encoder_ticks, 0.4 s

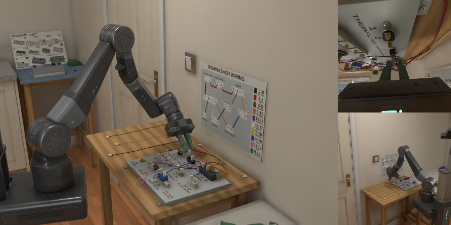R joints -30 52 92 -54 66 140, 577 59 65, 20 -74 -64, 96 27 -1, 17. Torso joints 462. Base. Camera 215 -1306 723, 19 92 -34, 98 -21 -1
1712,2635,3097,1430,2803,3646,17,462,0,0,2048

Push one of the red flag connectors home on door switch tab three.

1713,2651,3099,1422,2794,3661,0,462,0,0,2048
